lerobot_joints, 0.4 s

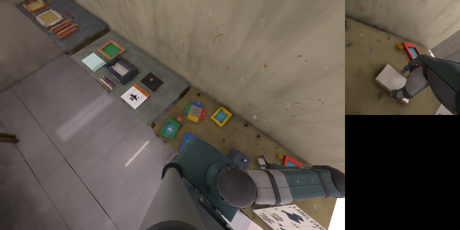R joints 46 87 85 -29 1, 446 -381 834, 1 1 -100, 68 -73 0, 39, tips 15 10 125, 15 83 126, 6 44 73. Torso joints 925. Base. Camera -18 210 1850, 27 24 -93, 66 -75 0
{"j1.pos": 46.3, "j2.pos": 87.2, "j3.pos": 84.6, "j4.pos": -28.7, "j5.pos": 1.1, "grip.pos": 40, "thumb_x.pos": 15.2, "thumb_y.pos": 9.7, "thumb_z.pos": 124.6, "index_x.pos": 15.1, "index_y.pos": 83.5, "index_z.pos": 125.5, "middle_x.pos": 6.1, "middle_y.pos": 43.7, "middle_z.pos": 73.0, "t1.pos": 924.8, "forward.pos": 0.0, "left.pos": 0.0, "turn_left.pos": 0.0}

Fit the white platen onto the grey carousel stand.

{"j1.pos": 46.3, "j2.pos": 90.1, "j3.pos": 81.3, "j4.pos": -28.5, "j5.pos": 1.1, "grip.pos": 48, "thumb_x.pos": 15.5, "thumb_y.pos": 4.5, "thumb_z.pos": 123.8, "index_x.pos": 15.5, "index_y.pos": 88.6, "index_z.pos": 124.8, "middle_x.pos": 6.1, "middle_y.pos": 43.7, "middle_z.pos": 74.0, "t1.pos": 924.9, "forward.pos": 0.0, "left.pos": 0.0, "turn_left.pos": 0.0}
